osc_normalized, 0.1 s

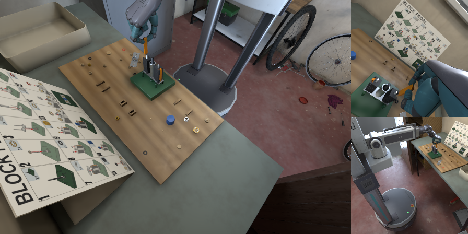R 650 -89 979, 1 1 -100, 98 -20 0, 0, tips 18 35 104, 19 60 104, 6 32 73, -8 28 67, -17 31 59. Base. Camera 1005 237 1325, -46 -21 -86, -57 82 11

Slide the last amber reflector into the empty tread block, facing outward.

[0.000, 0.002, -0.015, -0.001, 0.000, -0.012, 1.00, 0.000, 0.000, 0.000, 0.000, 0.000, 0.000, 0.000, 0.000, 0.000, 0.000, 0.000, 0.000, 0.000, 0.000, 0.000, 0.000, 0.000, 0.000]
